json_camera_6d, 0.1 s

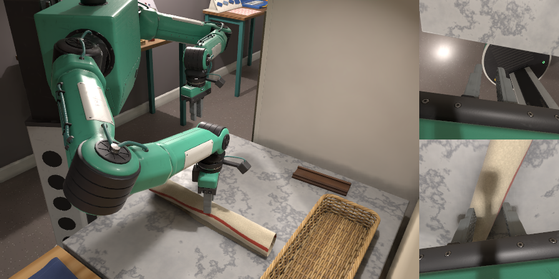R -2 174 1007, -3 86 51, -13 51 -85, 43. L -47 -86 1296, -1 85 52, -59 41 -69, 22. Camera 726, 3 -86 -51
{"right": {"position": [-0.002, 0.174, 1.007], "rotation": [0.991, 0.092, -0.100, -0.133, 0.507, -0.852], "gripper": 0.043}, "left": {"position": [-0.047, -0.086, 1.296], "rotation": [0.804, 0.316, -0.504, -0.595, 0.412, -0.690], "gripper": 0.022}}

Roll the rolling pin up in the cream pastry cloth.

{"right": {"position": [-0.017, 0.183, 0.991], "rotation": [0.991, 0.094, -0.098, -0.133, 0.503, -0.854], "gripper": 0.043}, "left": {"position": [-0.047, -0.086, 1.295], "rotation": [0.804, 0.315, -0.505, -0.595, 0.412, -0.690], "gripper": 0.022}}
